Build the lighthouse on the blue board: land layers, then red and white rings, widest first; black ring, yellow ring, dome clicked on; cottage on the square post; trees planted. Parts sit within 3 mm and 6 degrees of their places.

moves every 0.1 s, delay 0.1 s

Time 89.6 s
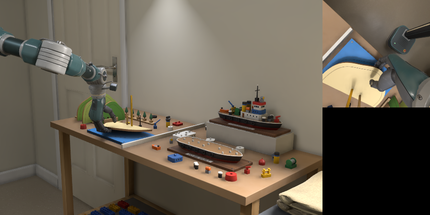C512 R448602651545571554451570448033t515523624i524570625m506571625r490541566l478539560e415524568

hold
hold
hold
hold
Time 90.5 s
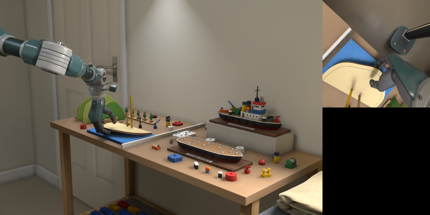C512 R448603651545572553451570447034t515523624i523571625m506572625r490541566l478539560e415525568

R492500494i500499500
R490499493
R488497493500501500500
R488494492500502501500i501500501
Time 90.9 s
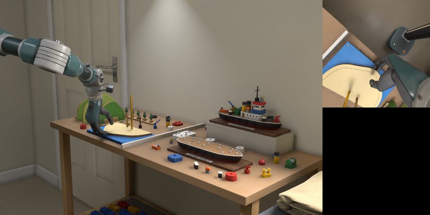C512 R445603648545572553451570448033t515523624i523570625m506571626r490541566l478539560e414523566

R490490495501507504500
R494486499501512507500i500501500
R497483502501516509500
R497482502501517510500
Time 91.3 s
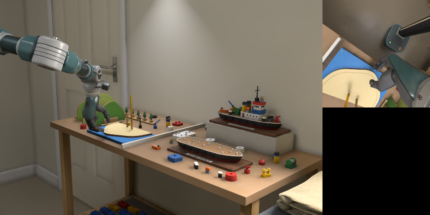C512 R442599647546575548440566455034t515523624i524571625m506571626r490541566l478539560e413521564

R496482502501518510500
R496482502501518509500
R497482503501518509500
R498480506501517509500
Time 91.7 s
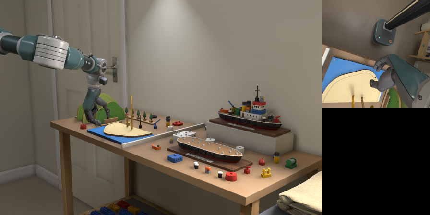C512 R441592647546581537422557473034t515523624i523571625m506571626r490541566l478539560e414520564

R498477516501517510500
R499474526501517510500
R500471537501517510500e512509530
R501469543500517509500
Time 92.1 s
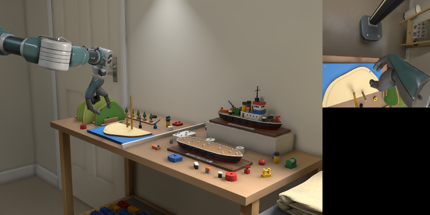C512 R440582654542587527411545494034t515523624i523571625m506571626r490541566l478539560e415522569

R501467547500518509500
R501467547501518509500
R500470546501517509500
R499475545501517509500
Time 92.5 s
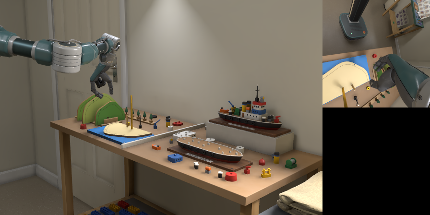C512 R441569673535592517407532518034t515523624i523571625m506571626r490541566l478539560e420525586

R496482545501517509500
R494489545501518508500
R491497544501518508500
R488503542501517509500
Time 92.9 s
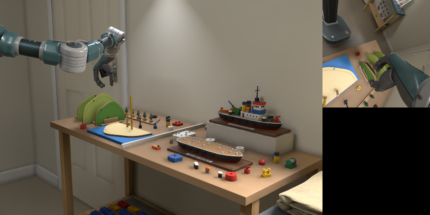C512 R439563691525596510411519541034t515523624i523571625m506571626r490541566l478539560e422527604

R486510541502517509500
R485514541502517509500e494509527
R485515539501516508500e494506527
R486514535501515507500
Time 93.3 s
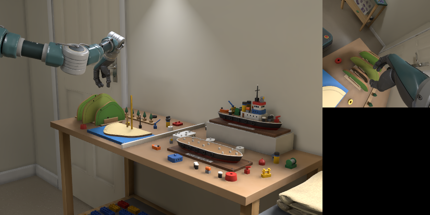C512 R433568709513599506422506562034t515523624i523571625m506571626r490541566l478539560e420530617

R489511526501511505500
R492507516501507503500
R496502507501504502500
hold
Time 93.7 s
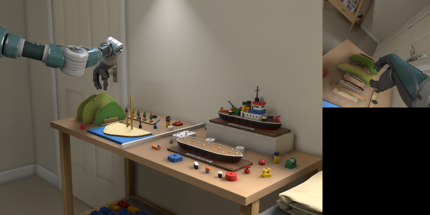C512 R429572718507600505431501573034t515523624i523571625m506571626r490541566l478539560e417532624

hold
hold
hold
R498504500t500505500i500496500m500494500
R498510500500500499500
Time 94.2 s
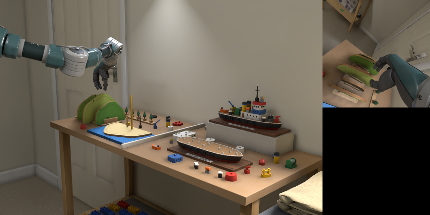C512 R429572718506600506432500573034t515523624i523571625m506571626r490541566l478539560e417533625

R497517500t500505500i500496500m500494500
R497520499t499504500i500496500m500494500
R498517499t499504500i500496500m500494500
R499511500501500500500t500504500i500496500m500494500
